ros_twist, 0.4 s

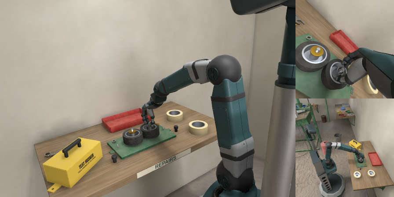R 530 -195 937, 0 0 -100, 91 -41 0, 37, tips 15 21 125, 24 73 125, 6 72 125. Base. Camera -68 630 1434, 55 -76 -34, -82 -56 -7

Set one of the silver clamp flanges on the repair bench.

twist: {linear: {x: 0.000, y: 0.000, z: -0.034}, angular: {x: 0.00, y: 0.00, z: 0.00}}
gripper: {position: 0.030}
thumb: {thumb_x: 0.000, thumb_y: 0.006, thumb_z: 0.000}
index: {index_x: -0.001, index_y: -0.008, index_z: -0.001}
middle: {middle_x: 0.000, middle_y: -0.005, middle_z: 0.001}
cmd_vel: {linear: {x: 0.000, y: 0.000}, angular: {z: 0.000}}
